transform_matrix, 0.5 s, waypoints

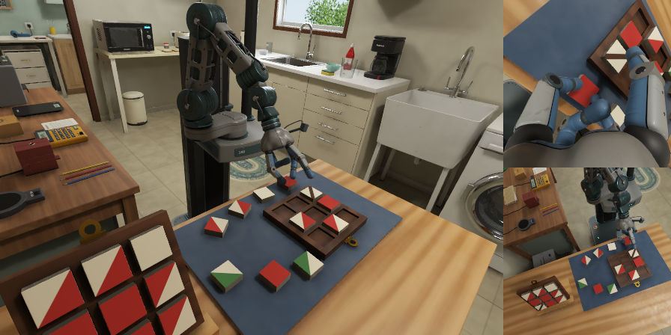R 463 -34 43, 53 6 -84, 12 -99 0, 27, tips 0 -24 158, 94 0 157, 0 23 159, 23 0 99. Base. Camera 970 -569 494, -68 52 -51, 58 81 6
matrix: 0.838 0.124 0.532 0.463 0.106 -0.992 0.064 -0.034 0.536 0.003 -0.844 0.043; gripper: 0.027; thumb: 0.000 -0.024 0.158; index: 0.094 0.000 0.157; middle: 0.000 0.023 0.159; ring: 0.023 0.000 0.099
base: 0.000 0.000 0.000

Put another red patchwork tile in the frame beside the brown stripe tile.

matrix: 0.841 0.123 0.527 0.468 0.109 -0.992 0.058 -0.036 0.530 0.008 -0.848 0.066; gripper: 0.013; thumb: 0.000 -0.013 0.152; index: 0.093 0.000 0.157; middle: 0.000 0.008 0.152
